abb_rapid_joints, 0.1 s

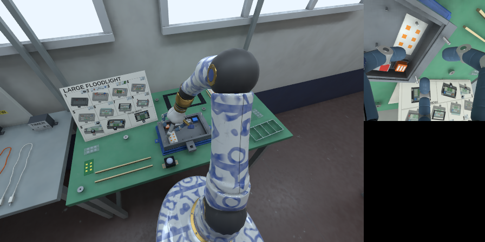R joints 17 27 14 113 22 44 -111, 477 51 905, 0 36 -93, -1 93 36, 57, tips 0 -37 139, 31 18 138, -31 19 139. Torso joints 518. Base. Camera 13 129 1538, 61 -19 -77, -29 -96 0
MoveAbsJ [16.7,27.1,13.7,113.4,21.6,43.7,-111.0], vmax, fine, tool0;
g_MoveTo 57.2;
Set_thumb [0.0,-37.4,139.0];
Set_index [31.1,18.3,138.2];
Set_middle [-31.2,18.5,138.7];
Set_torso [518.2];
Set_base [0.0,0.0,0.0];

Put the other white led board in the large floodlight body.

MoveAbsJ [16.8,26.9,13.7,113.3,21.5,44.1,-110.9], vmax, fine, tool0;
g_MoveTo 58.2;
Set_thumb [0.0,-37.5,138.8];
Set_index [32.0,18.5,138.1];
Set_middle [-31.5,18.6,138.6];
Set_base [0.1,-0.1,0.0];
